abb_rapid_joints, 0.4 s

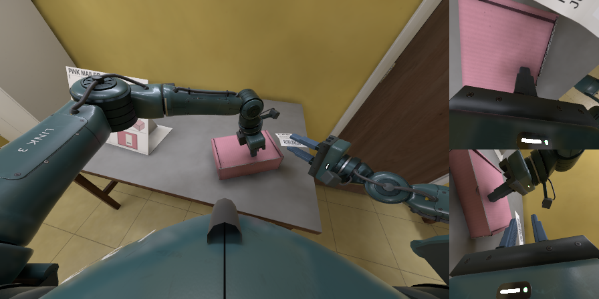R joints 46 88 -79 136 -65 -18 48, 419 -204 1024, 78 61 -15, 17 4 99, 30. L joints 90 2 -101 77 93 -67 -1, 464 -104 929, 5 -20 -98, -97 -23 0, 0. Torso joints 414. Base. Head 0 48. Camera 108 0 1340, 67 0 -74, 0 -100 0
T_ROB_R: MoveAbsJ [46.2,88.3,-78.7,135.8,-65.4,-18.2,48.0], vmax, fine, tool0;
T_ROB_R: g_MoveTo 29.5;
T_ROB_L: MoveAbsJ [90.5,1.7,-101.3,77.5,93.0,-66.9,-1.5], vmax, fine, tool0;
T_ROB_L: g_MoveTo 0.0;
Set_torso [414.1];
Set_base [0.0,0.0,0.0];
Set_head [0.0,47.9];

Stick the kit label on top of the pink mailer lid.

T_ROB_R: MoveAbsJ [46.2,88.3,-78.7,135.8,-65.5,-18.3,48.1], vmax, fine, tool0;
T_ROB_L: MoveAbsJ [96.0,11.3,-97.4,89.4,96.1,-71.7,0.6], vmax, fine, tool0;
T_ROB_L: g_MoveTo 40.0;
